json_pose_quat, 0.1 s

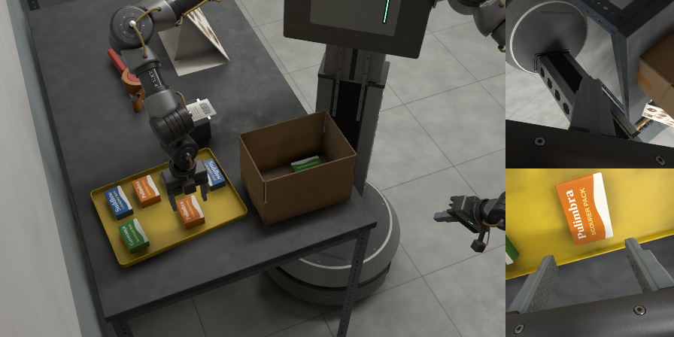R 512 -331 109, 4 3 -100, -63 78 0, 74. L 368 319 83, -27 -64 -72, 7 -76 65, 0. Base. Camera 1387 128 1397, -61 -19 -77, -28 96 -2
{"right": {"position": [0.512, -0.331, 0.109], "rotation": [0.023, -0.332, 0.943, 0.008], "gripper": 0.074}, "left": {"position": [0.368, 0.319, 0.083], "rotation": [0.346, 0.928, -0.016, -0.137], "gripper": 0.000}, "base": [0.000, 0.000, 0.000]}

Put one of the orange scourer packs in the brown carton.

{"right": {"position": [0.493, -0.345, 0.070], "rotation": [0.024, -0.339, 0.940, 0.009]}, "left": {"position": [0.367, 0.319, 0.083]}}
